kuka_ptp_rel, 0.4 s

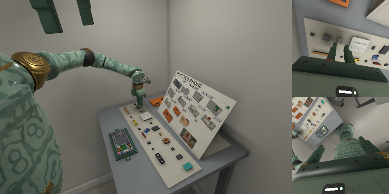R joints 148 -3 -94 63 -89 135 -159, 344 54 598, 0 0 -100, 0 -100 0, 110. L joints 53 82 -76 73 -107 73 -1, 352 620 67, -1 0 -100, 49 -87 0, 24. Torso joints 378. Base. Camera 479 -217 603, -9 86 -50, 100 5 -8

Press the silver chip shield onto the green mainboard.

R: PTP_REL {A1 0.03, A2 0.04, A3 0.04, A4 0.08, A5 0.01, A6 -0.01, A7 0.06}
L: PTP_REL {A1 -2.52, A2 -3.39, A3 -0.62, A4 -4.59, A5 2.13, A6 -3.97, A7 -0.52}
